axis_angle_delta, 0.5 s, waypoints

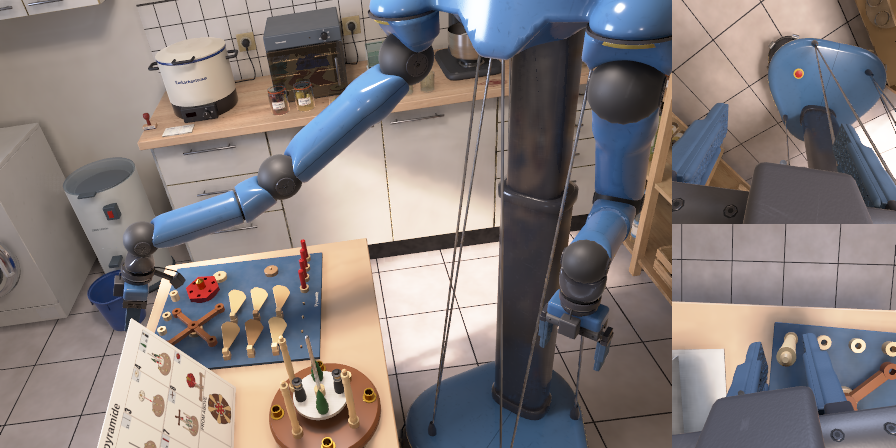R 699 -581 162, 34 -23 -91, -55 -83 0, 34. L 220 235 126, 0 0 -100, 0 -100 0, 94. Base. Camera 1005 470 1008, -56 -60 -57, -65 75 -14

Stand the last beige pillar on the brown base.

right position: 0.2 -0.1 -0.8; rotation: -0.14 -0.99 0.02 0.1; gripper: 0.0
left position: 0.0 0.0 0.0
base: 0.0 0.0 0.0
